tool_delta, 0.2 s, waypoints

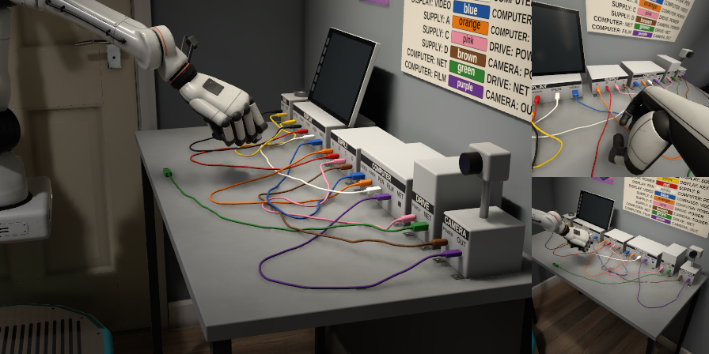R -62 453 1652, 20 91 36, 88 -1 -47, 9, tips 25 45 155, 25 89 157, 9 62 105, -14 57 94, -30 56 85. Base. Camera 1327, 0 31 95, 100 1 0

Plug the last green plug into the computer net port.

R456444483517501466501t500500500i500500500m500500499r500500500l500500500 B500501500
